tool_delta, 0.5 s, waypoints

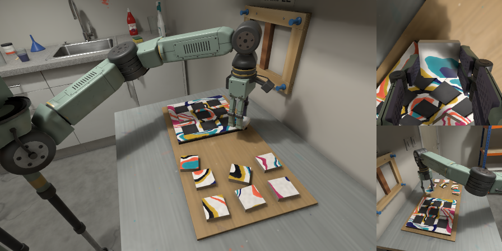R 137 375 530, 0 100 0, -57 0 -82, 53. Base. Camera 459, -5 60 80, 100 8 0

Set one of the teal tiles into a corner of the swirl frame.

R446466501500500416491 B500500500
